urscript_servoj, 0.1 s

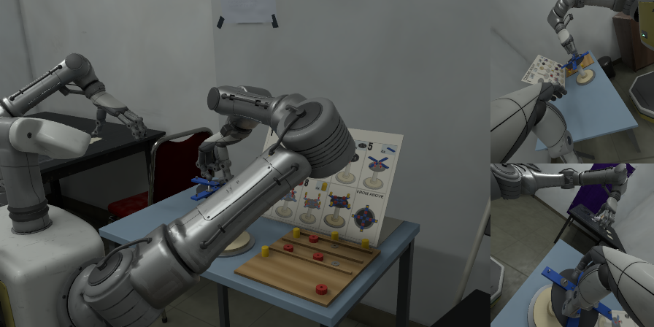R joints 118 56 -83 108 138 -53 -23, 519 21 192, -2 2 -100, -6 100 2, 11, tips 17 31 122, 18 71 124, 7 47 80, -11 43 71. L joints 81 99 -47 95 136 -91 -39, 509 449 235, 0 0 -100, -36 93 0, 104, tips 6 35 118, 25 -136 118, 7 -137 118, -12 -138 114. Torso joints 474. Base. Camera -252 -830 611, 68 66 -31, 68 -73 -5
servoj([2.0527, 0.9710, -1.4438, 1.8763, 2.4152, -0.9297, -0.4044]) # right
rq_move(227) # right
set_thumb([0.017, 0.031, 0.122]) # right
set_index([0.018, 0.071, 0.124]) # right
set_middle([0.007, 0.047, 0.080]) # right
set_ring([-0.011, 0.043, 0.071]) # right
servoj([1.4138, 1.7238, -0.8229, 1.6528, 2.3807, -1.5822, -0.6828]) # left
rq_move(0) # left
set_thumb([0.006, 0.035, 0.118]) # left
set_index([0.025, -0.136, 0.118]) # left
set_middle([0.007, -0.137, 0.118]) # left
set_ring([-0.012, -0.138, 0.114]) # left
set_torso([0.474])
set_base([0.000, 0.000, 0.0000])

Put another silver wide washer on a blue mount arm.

servoj([2.0148, 1.0194, -1.4255, 1.7824, 2.4429, -1.0288, -0.5013]) # right
servoj([1.4138, 1.7228, -0.8232, 1.6532, 2.3799, -1.5818, -0.6820]) # left
set_thumb([0.006, 0.035, 0.117]) # left
set_base([0.000, 0.000, -0.0002])
